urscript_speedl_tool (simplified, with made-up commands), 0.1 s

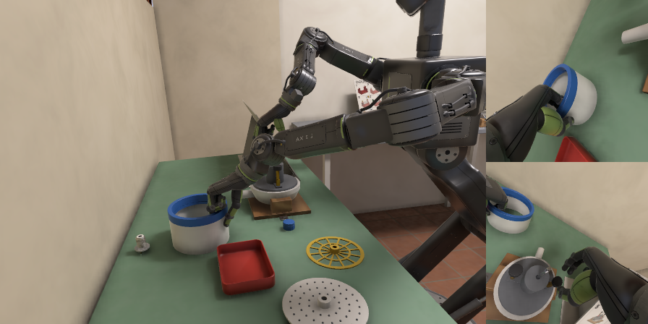R 67 282 1009, 0 100 -1, -99 0 14, 32, tips 15 23 124, 23 70 125, 6 70 125, -10 40 66, -22 39 59. L -78 393 742, -17 97 -19, 90 7 -43, 0, tips 15 -39 124, 22 -53 125, 6 -52 124, -10 -43 56, -22 -42 51. Base. Camera 457, -2 31 95, 100 7 0

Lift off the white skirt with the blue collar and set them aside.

right: speedl(in_tool([-0.001, -0.005, 0.063, 0.00, 0.00, 0.00]), a=5)
right: rq_move(170)
right: set_thumb([0.000, 0.000, 0.000])
right: set_index([0.000, 0.000, 0.000])
right: set_middle([0.000, 0.000, 0.000])
right: set_ring([0.000, 0.000, 0.000])
right: set_little([0.000, 0.000, 0.000])
left: speedl(in_tool([-0.005, -0.001, 0.000, 0.00, 0.00, 0.00]), a=5)
left: rq_move(251)
left: set_thumb([-0.005, 0.015, 0.002])
left: set_index([0.003, -0.022, 0.002])
left: set_middle([0.000, -0.022, 0.001])
left: set_ring([0.000, 0.000, 0.000])
left: set_little([0.000, 0.000, 0.000])
set_base([0.000, 0.000, 0.00])
